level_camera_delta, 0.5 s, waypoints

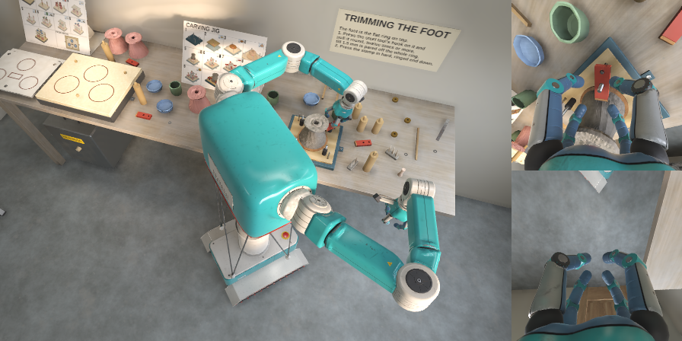R 472 1067 447, 0 100 0, 91 0 41, 27, tips 0 -20 123, 21 0 123, 0 20 123, -20 0 123. L 350 1134 956, -13 97 22, 95 19 -25, 51, tips 0 33 123, 33 0 123, 0 -32 123, -33 0 123. Base. Camera 1256, 0 86 52, 100 0 0

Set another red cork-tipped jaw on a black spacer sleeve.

R500500500500500500501t500500500i499500500m500500500r500500500 L498437498478500485501i500500500m500500500r500500500 B500500500
